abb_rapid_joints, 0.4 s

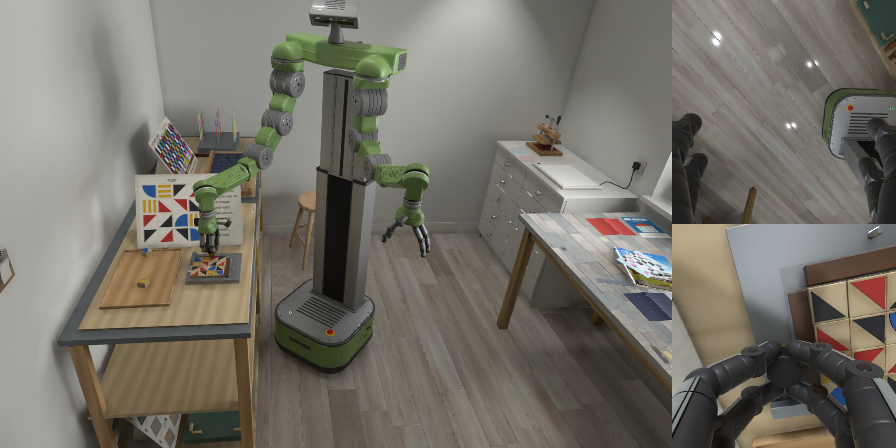R joints -2 25 12 52 146 108 117, 585 -180 59, -1 0 -100, 86 51 -1, 1, tips 19 -8 146, 18 9 145, -18 9 146, -18 -8 146. L joints 52 -11 72 52 118 150 156, 346 533 244, 0 0 -100, 0 -100 0, 126, tips 18 74 147, 18 -74 147, -18 -74 147, -18 74 147. Torso joints 835. Base. Camera 1626 1038 1094, -74 -45 -50, -55 83 5
T_ROB_R: MoveAbsJ [-1.9,25.1,11.7,51.7,145.7,107.6,116.7], vmax, fine, tool0;
T_ROB_R: g_MoveTo 1.3;
T_ROB_R: Set_thumb [18.5,-8.4,145.7];
T_ROB_R: Set_index [18.4,8.9,145.2];
T_ROB_R: Set_middle [-18.4,8.5,146.2];
T_ROB_R: Set_ring [-18.4,-8.2,145.8];
T_ROB_L: MoveAbsJ [51.7,-11.1,72.4,52.4,117.9,150.4,156.2], vmax, fine, tool0;
T_ROB_L: g_MoveTo 126.1;
T_ROB_L: Set_thumb [18.4,74.0,146.6];
T_ROB_L: Set_index [18.4,-74.1,146.5];
T_ROB_L: Set_middle [-18.4,-74.1,146.5];
T_ROB_L: Set_ring [-18.4,74.1,146.5];
Set_torso [835.1];
Set_base [0.0,0.0,0.0];

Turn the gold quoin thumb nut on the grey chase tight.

T_ROB_R: MoveAbsJ [-1.7,25.3,10.4,53.7,145.5,108.4,144.8], vmax, fine, tool0;
T_ROB_R: g_MoveTo 17.0;
T_ROB_R: Set_thumb [18.9,-18.0,146.8];
T_ROB_R: Set_index [18.4,17.9,147.2];
T_ROB_R: Set_middle [-18.4,17.6,147.2];
T_ROB_R: Set_ring [-18.4,-17.9,146.9];
T_ROB_L: MoveAbsJ [51.7,-11.2,72.4,52.4,117.9,150.4,156.1], vmax, fine, tool0;
